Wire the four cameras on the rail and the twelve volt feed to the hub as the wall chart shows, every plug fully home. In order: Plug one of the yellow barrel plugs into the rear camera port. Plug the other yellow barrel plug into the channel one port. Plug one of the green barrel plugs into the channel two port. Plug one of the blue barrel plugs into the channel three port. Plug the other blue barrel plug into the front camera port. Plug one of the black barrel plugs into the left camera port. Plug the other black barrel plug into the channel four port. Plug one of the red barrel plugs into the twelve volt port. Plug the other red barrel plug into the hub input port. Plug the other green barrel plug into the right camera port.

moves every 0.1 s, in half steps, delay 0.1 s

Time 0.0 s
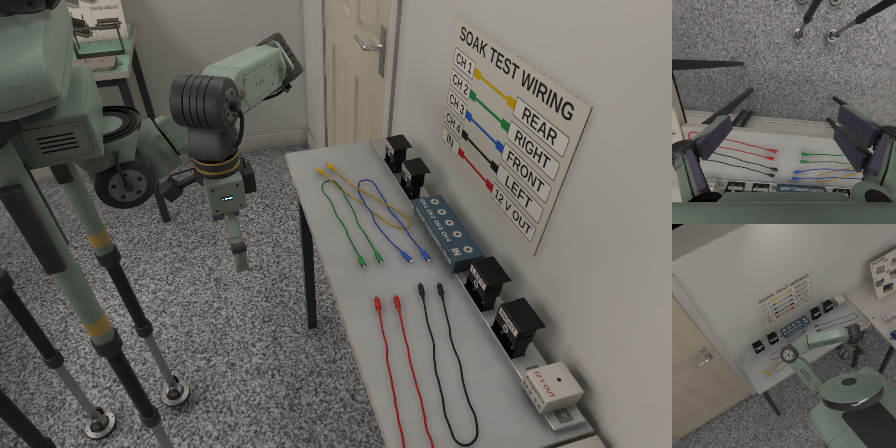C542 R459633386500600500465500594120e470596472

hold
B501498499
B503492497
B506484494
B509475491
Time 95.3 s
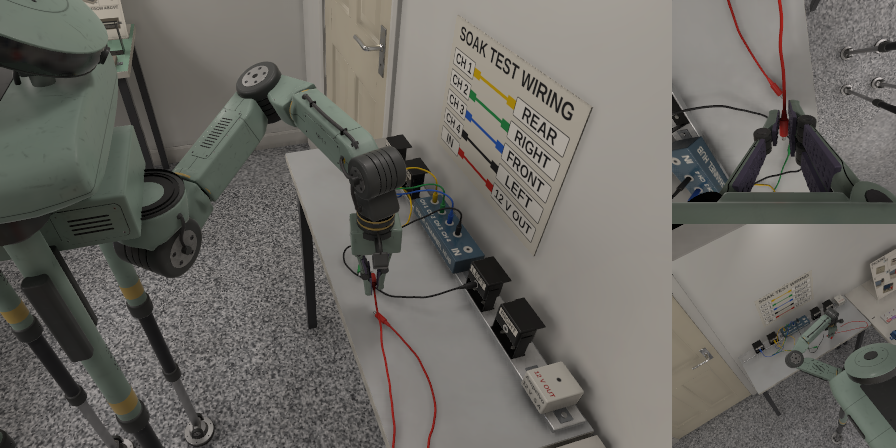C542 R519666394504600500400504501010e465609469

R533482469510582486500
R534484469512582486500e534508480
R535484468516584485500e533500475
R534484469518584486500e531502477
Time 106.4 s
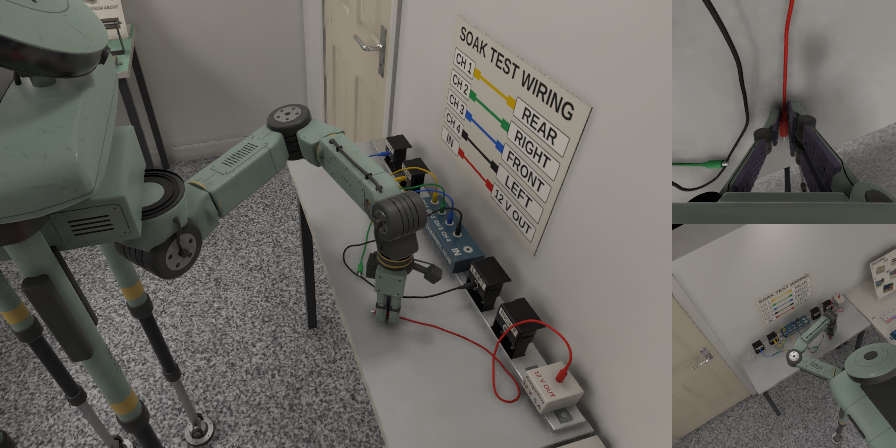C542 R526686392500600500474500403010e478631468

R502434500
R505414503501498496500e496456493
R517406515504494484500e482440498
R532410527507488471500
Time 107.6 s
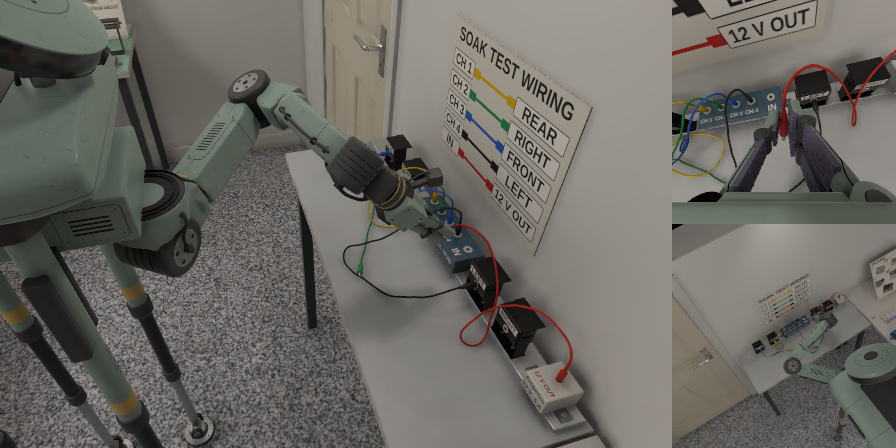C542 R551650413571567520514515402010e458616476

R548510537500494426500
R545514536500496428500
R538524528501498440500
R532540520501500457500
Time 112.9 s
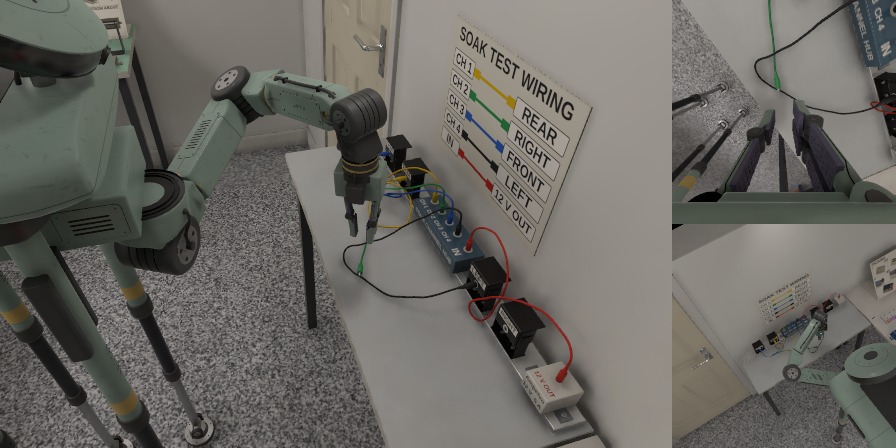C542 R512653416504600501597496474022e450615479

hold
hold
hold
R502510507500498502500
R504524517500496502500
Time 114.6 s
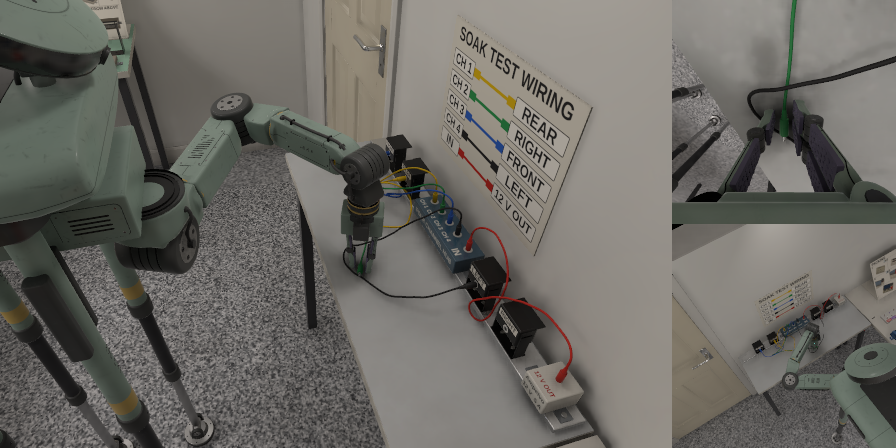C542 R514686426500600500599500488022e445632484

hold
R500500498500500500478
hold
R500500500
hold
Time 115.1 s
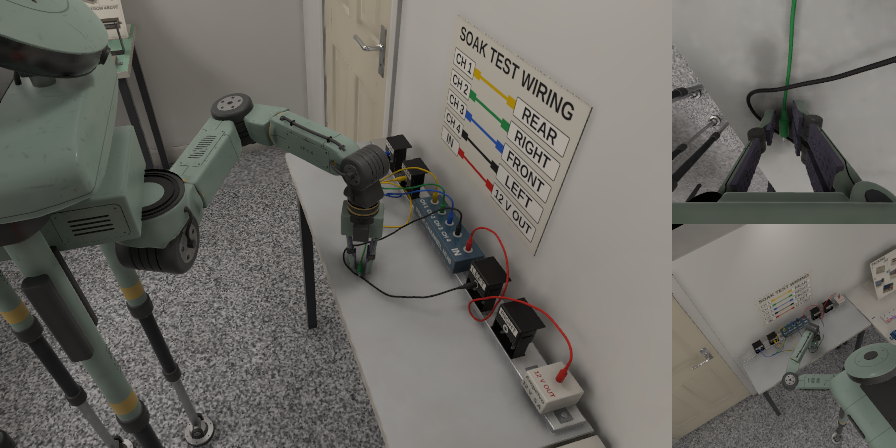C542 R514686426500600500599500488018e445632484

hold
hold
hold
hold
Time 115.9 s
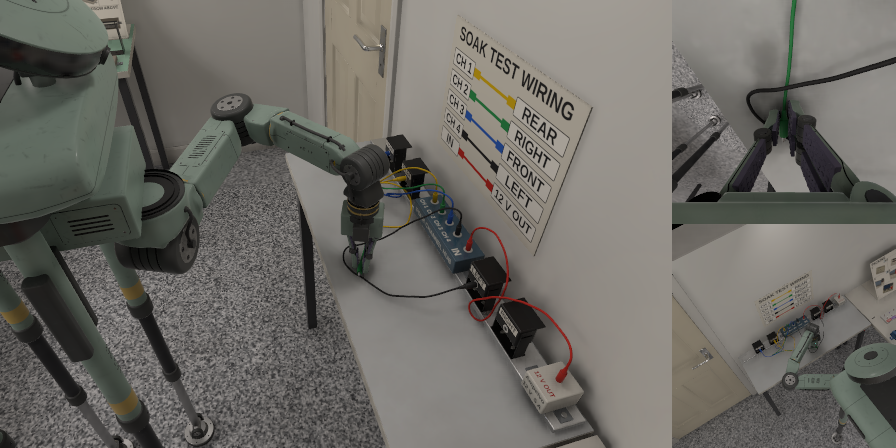C542 R514686426500600500599500488010e445632484

R506458483500498500500
R511446474500494502500e526462486
R522444460500484502500
R532452448500474500500
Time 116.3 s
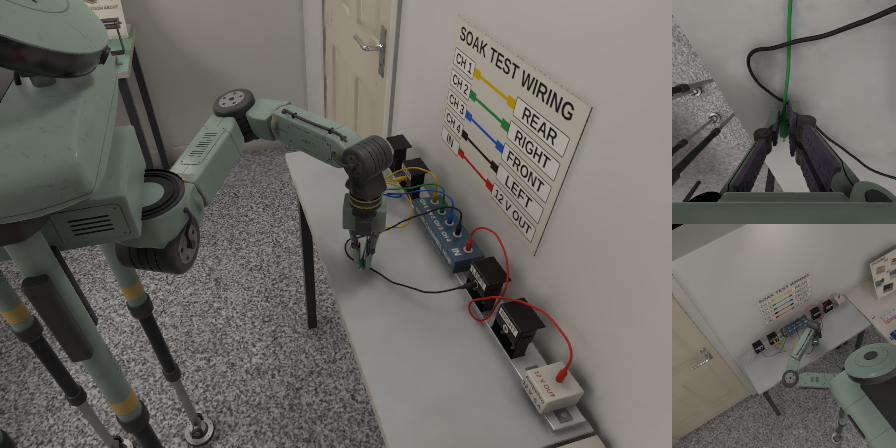C542 R515679423500600500599500489010e448628483

R540462438500464500500
R544470433500460500500e571458456
R548474432500458500500e567458453
R549474430500456500500e564462450
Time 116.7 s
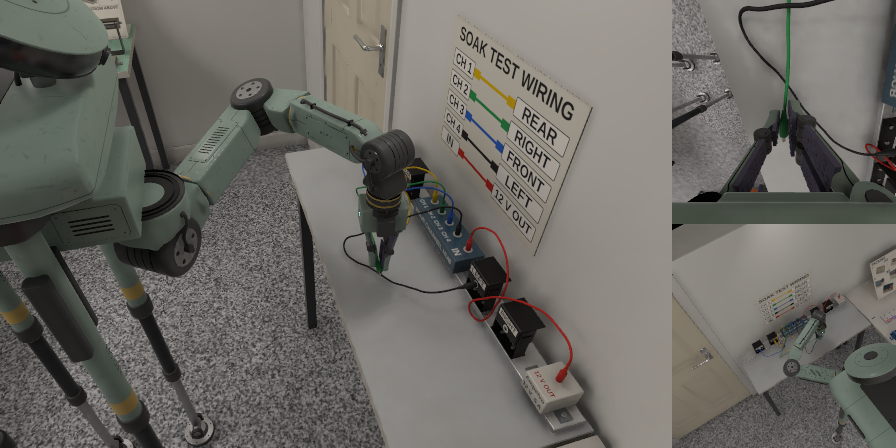C542 R523670411499600500599501513010e461619476

R548476432500454500500e561466447
R548480432500448500500e559468445
R551486438500438500500
R552492441500428500500e558500449
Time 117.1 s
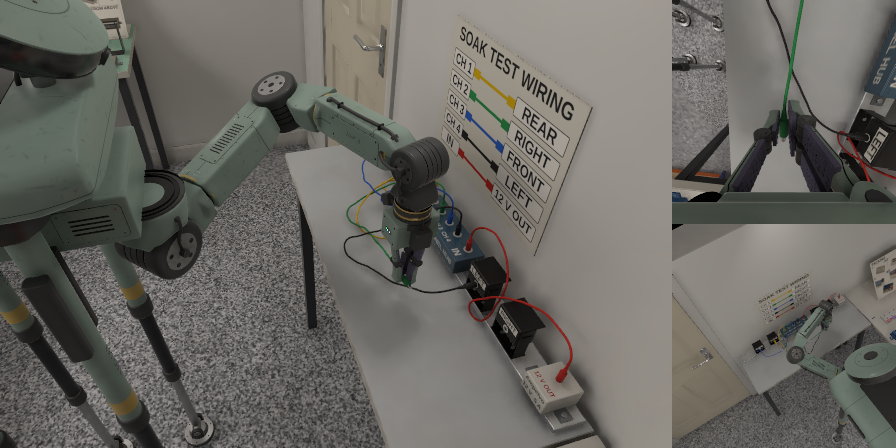C542 R533665397498600500589502545010e474612464

R553500443500422500500
R555502444500416500500
R555502444502414500500
R553502445502416500500e550512442
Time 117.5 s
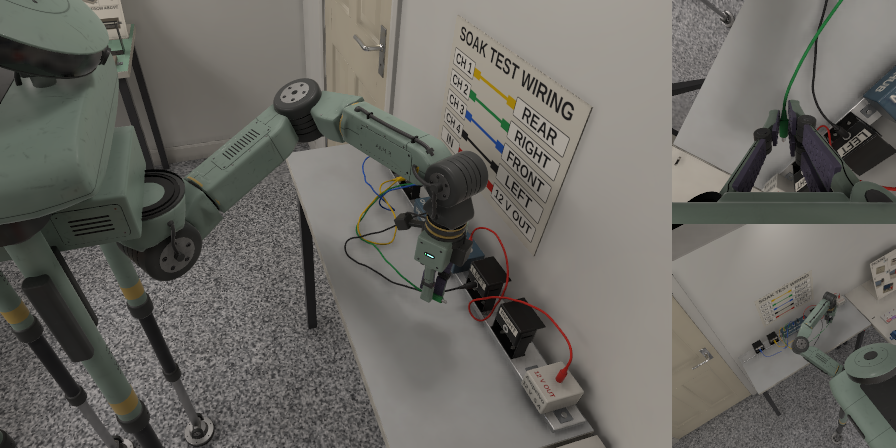C542 R544664385497600499553502585010e486611453

R552502447502418500500e545514443
R552506449500420500500e539504442
R550512459502434500500e530498448
R546522472502450500500
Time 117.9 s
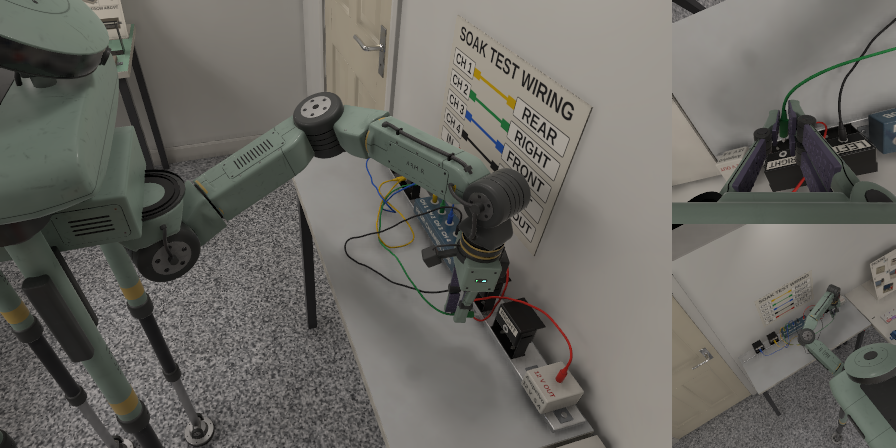C542 R555665374496600499497501600010e496612440

R540534489500472500500
R532538502
R523532506500498498500
R514522503
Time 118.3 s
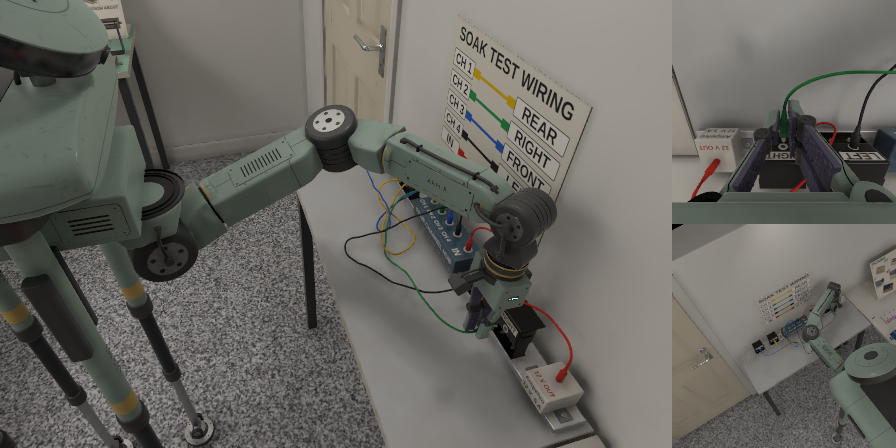C542 R564671371495600499474500596010e501615434

R508510502
hold
R500500500
hold
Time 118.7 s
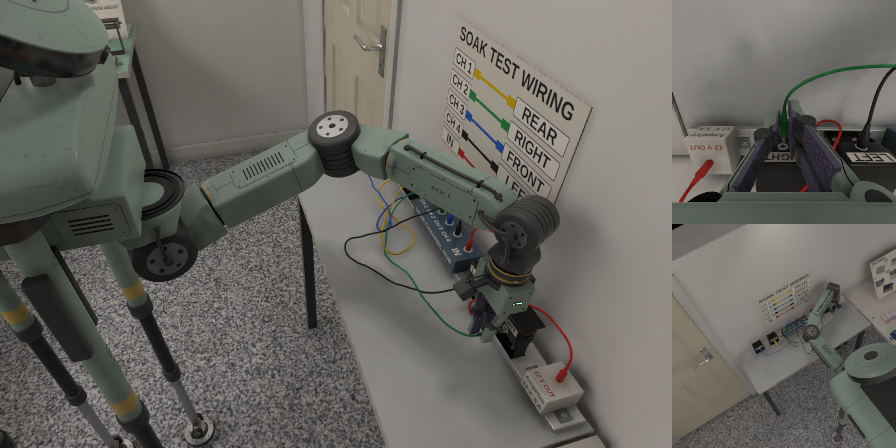C542 R566674372496600499473500596010e502617433

hold
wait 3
R504500501
R508500502
R512500503
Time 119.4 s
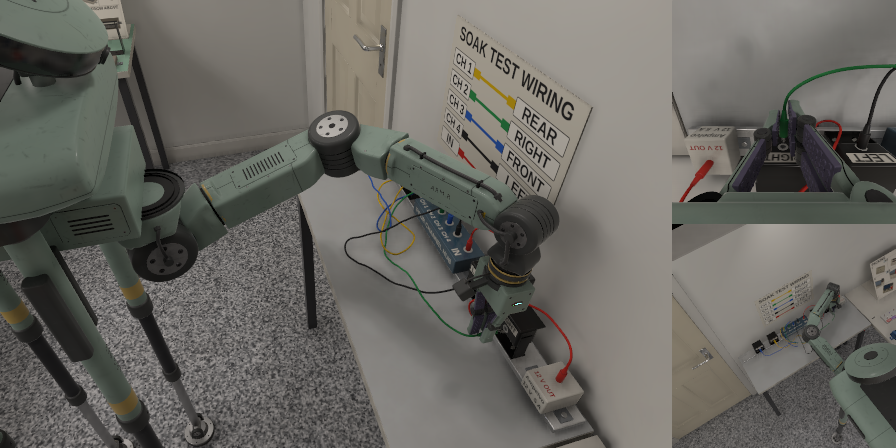C542 R566674372496600499473500596010e502617433

R514500501500500498500
R516500502
R516500504
R519500505499500498500e501498494
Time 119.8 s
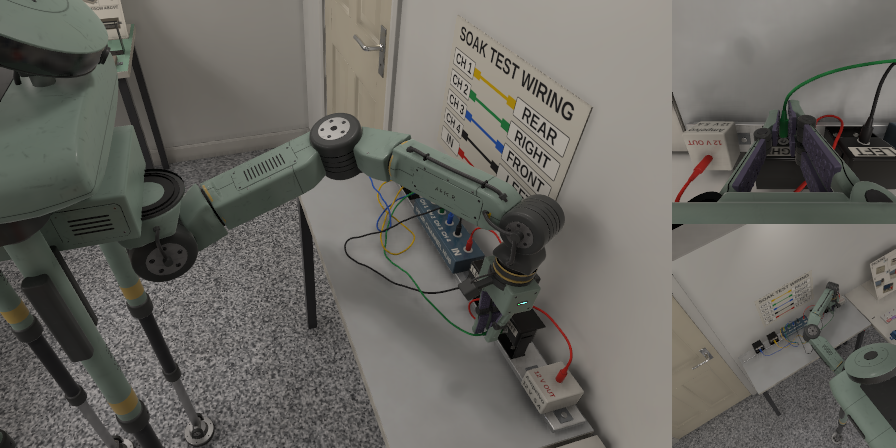C542 R568674372496600499473500596010e502618432

R521500505499500496500e499494496
R521500505
R517500504501500496500
R517500504
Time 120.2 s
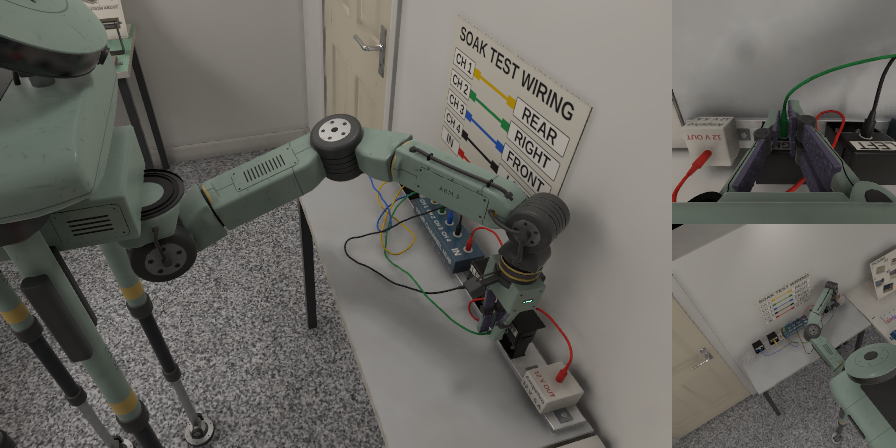C542 R570674373496600499474500596010e503617430

hold
hold
R510500502
R502500500501500496512
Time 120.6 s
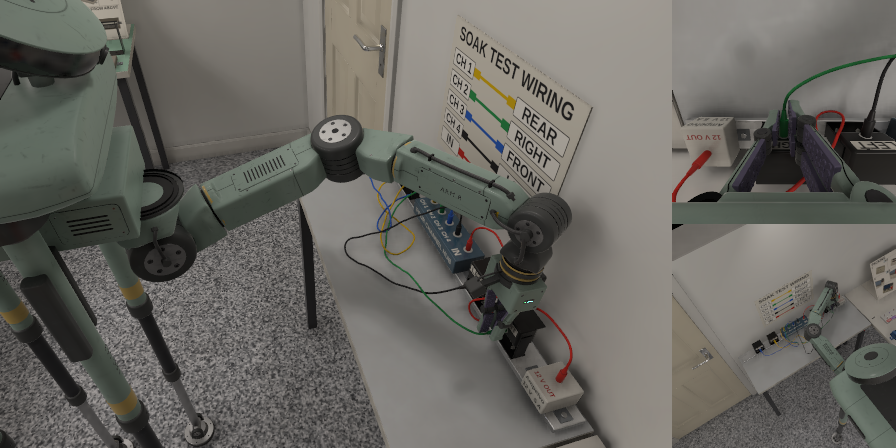C542 R570674373495600499474500596010e503618430

R500500502500500498500
hold
hold
R500498500
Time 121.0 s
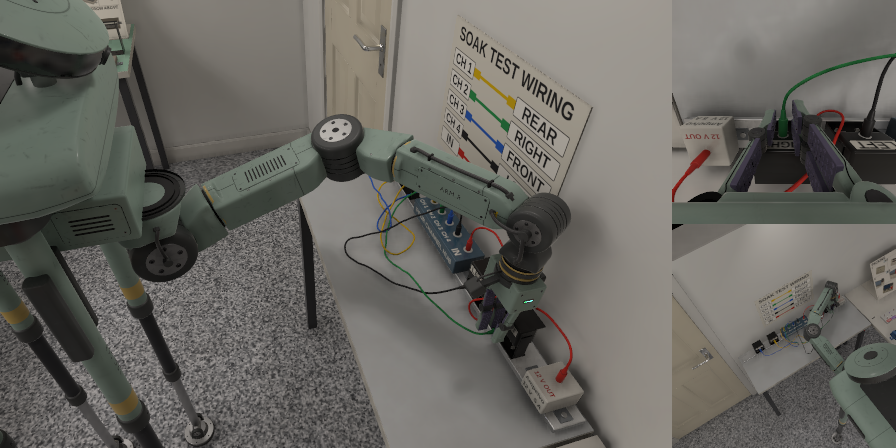C542 R570674373496600499473500596022e503617431

R500490498
R500478500500500500518
R498454501
R493436504500500498500
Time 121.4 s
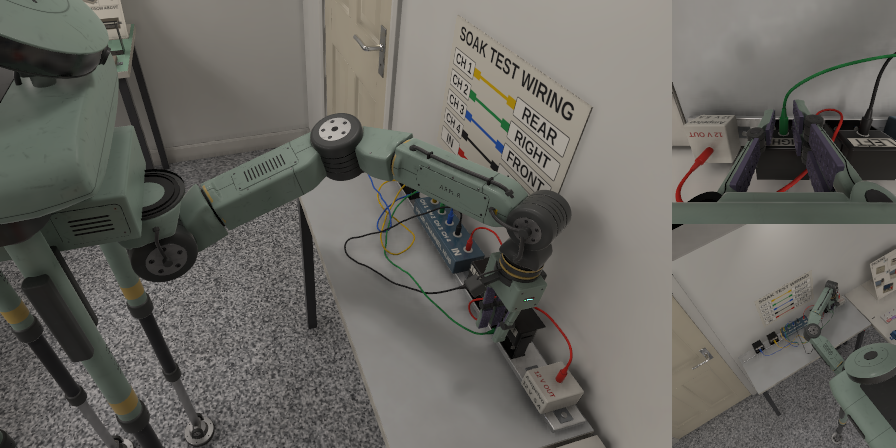C542 R570672373496600499473500596023e503617430

R479432519502500492500e473456524
R466440539503500486500e456454553
R453454563505500479500e443476587
R445468579507500473500e434502607
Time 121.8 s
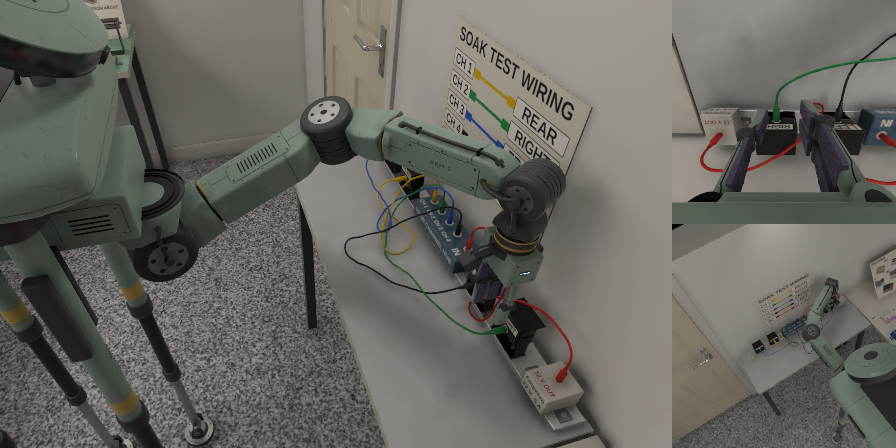C542 R566659377502600500473500596040e497609435

R443476589508500469500e425512611
R442476593508500469500
R441476595508500469500e410514595
R441476595510500469500e407528590
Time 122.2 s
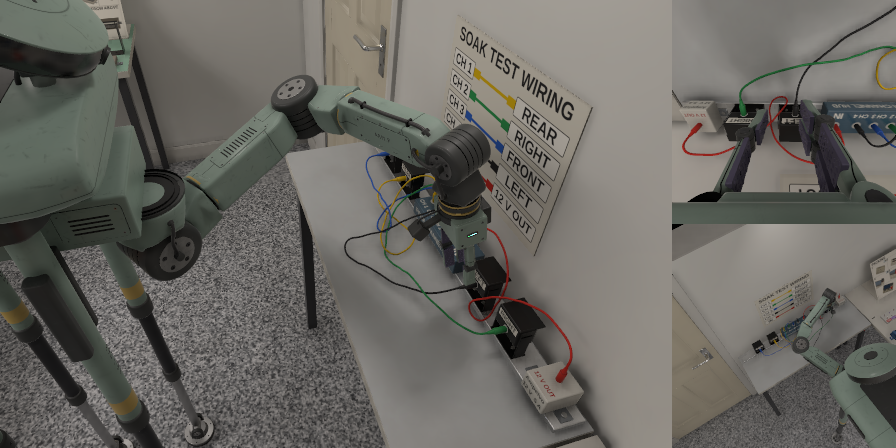C542 R555653394523597506474501596040e482609457

R442478591509500471500
R442478591508500469500
R445476589507500471500
R449480580509500473500e390524551
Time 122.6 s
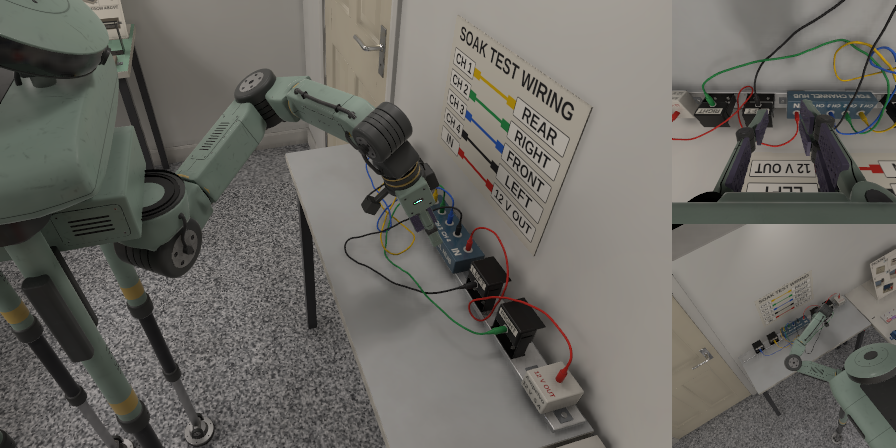C542 R542648413545589511474501597040e460615474

R463486559507498481500e415518534
R474490539503498486500e441516520
R489494518501500494500
hold
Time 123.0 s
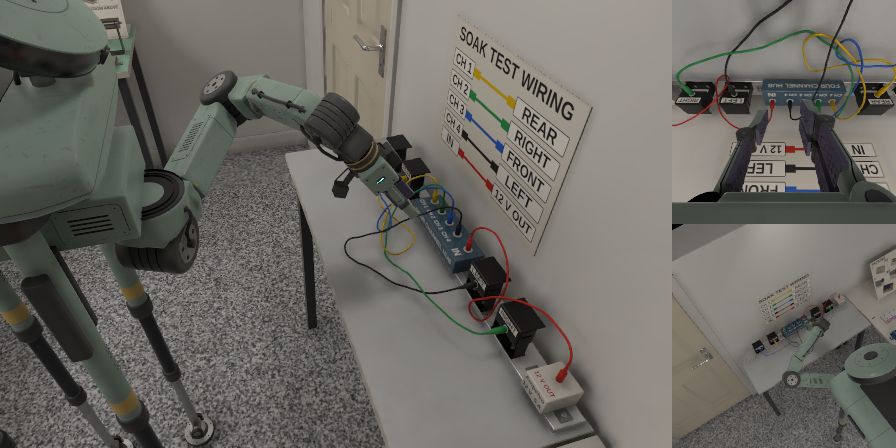C542 R534644425558580515473501596040e442619482

hold
hold
hold
hold
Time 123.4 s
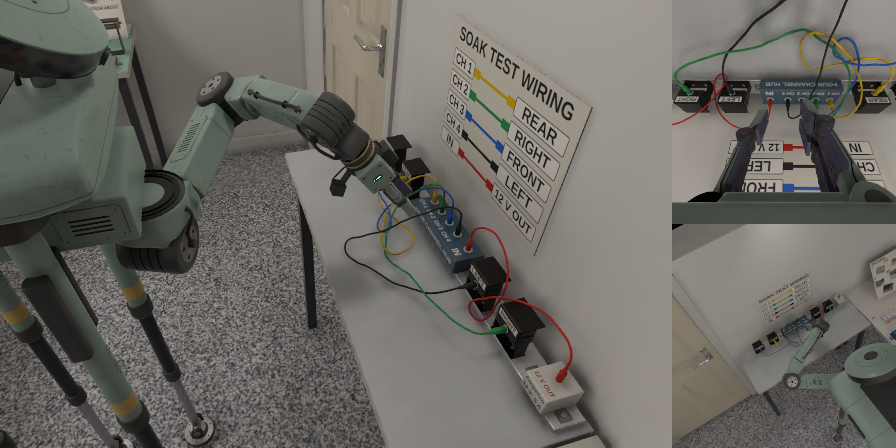C542 R533644426559580516474500597040e441620483

hold
hold
hold
hold
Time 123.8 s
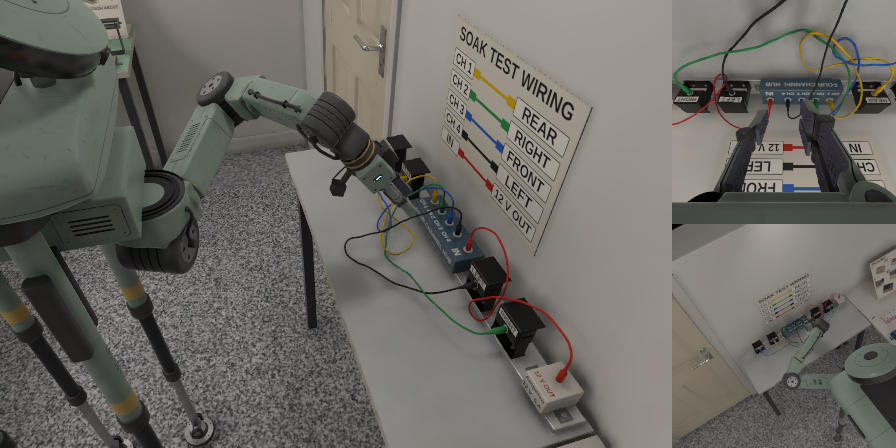C542 R533644426558580516474500596040e441620482

done
